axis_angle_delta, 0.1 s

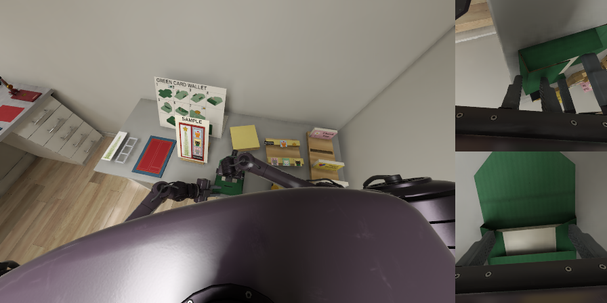R 373 -83 40, 15 -7 -99, -39 -92 0, 109. L 307 -3 41, 1 -77 -64, 84 -34 42, 26. Base. Camera 115 -12 822, 46 -10 -88, -20 -98 0

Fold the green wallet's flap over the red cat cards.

right position: -0.2 -0.2 -0.6; rotation: 0.78 -0.17 0.60 0.5; gripper: 11.0
left position: 0.0 0.0 -0.3; rotation: 0.79 0.57 0.21 0.2; gripper: 2.5
base: 0.0 0.0 0.0
